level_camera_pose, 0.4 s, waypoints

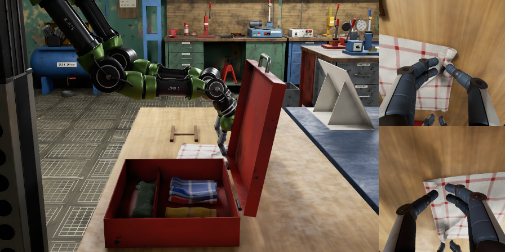R 146 499 1435, 0 100 0, -100 0 0, 13, tips 0 -16 145, 12 15 147, -12 15 147. L 147 499 1641, 0 100 0, 100 0 -1, 14, tips 0 16 145, 12 -15 147, -12 -15 146. Base. Camera 545, 0 27 96, 100 0 0
R537625609500600500400500500013t500500500i500500500m500500500 L537625660500600500600500499014t500500500i500500500m500500500 B500500500

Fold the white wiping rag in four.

R537630609500600500400500500014 L537625660501600500600499499014t500501500
